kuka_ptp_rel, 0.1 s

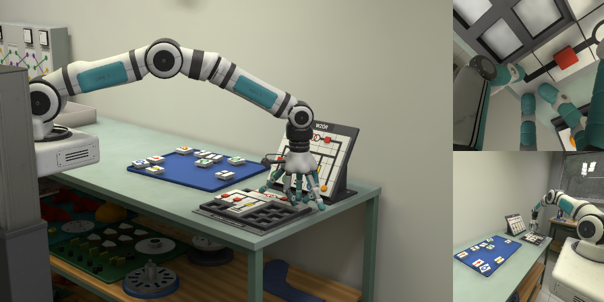R joints 43 66 53 0 60 -44, 577 -488 903, 0 0 -100, 100 1 0, 24, tips 0 -20 145, 110 -35 132, 12 16 145, -12 16 145, -111 -36 131. Torso joints 744. Base. Camera -882 -1652 1574, 68 68 -27, 70 -71 -1

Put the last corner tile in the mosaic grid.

PTP_REL {A1 -0.26, A2 -1.83, A3 1.50, A4 0.00, A5 0.31, A6 0.26}
GRIP(62.9)
SET_thumb({thumb_x 0.0, thumb_y -5.8, thumb_z -0.2})
SET_middle({middle_x 3.5, middle_y 5.0, middle_z -0.3})
SET_ring({ring_x -3.3, ring_y 5.0, ring_z -0.3})
